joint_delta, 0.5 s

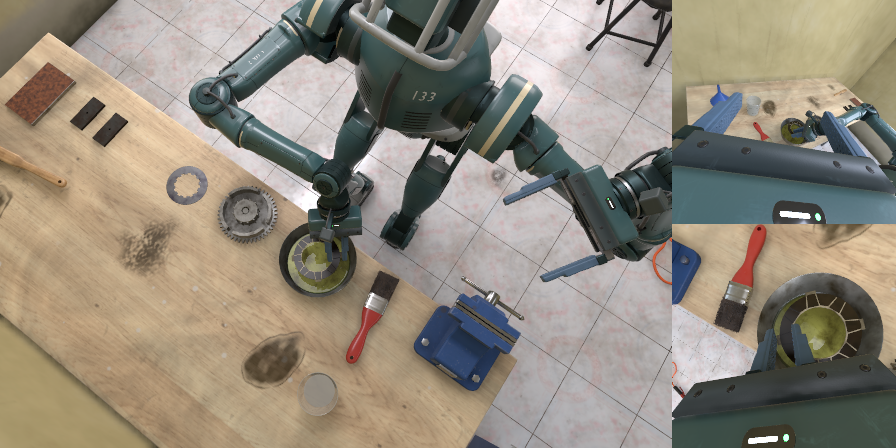R joints 86 16 -88 111 -122 73 59, 436 80 78, 43 36 -83, 65 -76 0, 22. L joints 56 79 20 115 -68 88 16, 321 338 469, 80 -53 -29, -53 -84 6, 110. Torso joints 364. Camera 621 208 1130, -22 -16 -96, -58 81 0

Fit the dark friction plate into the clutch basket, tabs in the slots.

R503508504514497515522478 L500501499500500499500500
